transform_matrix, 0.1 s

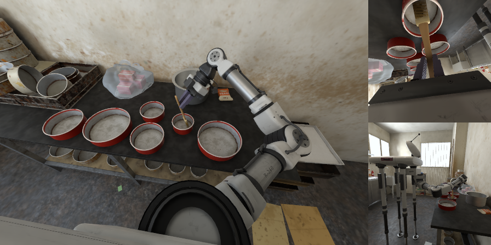R 673 83 939, -36 57 -74, -87 -49 5, 17. Base. Head 8 50. Camera 246 11 1326, 64 9 -77, 14 -99 0
matrix: 0.336 -0.868 -0.365 0.673 -0.660 -0.493 0.566 0.083 -0.671 0.051 -0.739 0.939; gripper: 0.017
base: 0.000 0.000 0.000
head: 0.139 0.872

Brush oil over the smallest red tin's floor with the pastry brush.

matrix: 0.322 -0.872 -0.369 0.660 -0.646 -0.487 0.587 0.112 -0.692 0.049 -0.721 0.939; gripper: 0.012
